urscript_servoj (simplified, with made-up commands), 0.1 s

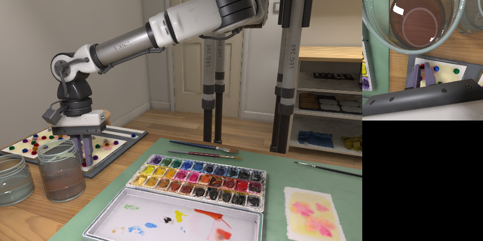R joints -1 93 109 83 92 72 82, 720 -347 28, 11 4 -99, 28 -96 0, 12. Torso joints 627. Base. Camera 1180 48 350, -88 -28 -37, -29 96 -3
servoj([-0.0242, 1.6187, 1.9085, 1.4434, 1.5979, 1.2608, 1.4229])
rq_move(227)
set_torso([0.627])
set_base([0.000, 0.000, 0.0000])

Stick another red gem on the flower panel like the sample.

servoj([-0.0235, 1.6169, 1.9097, 1.4418, 1.5990, 1.2595, 1.4230])
rq_move(192)
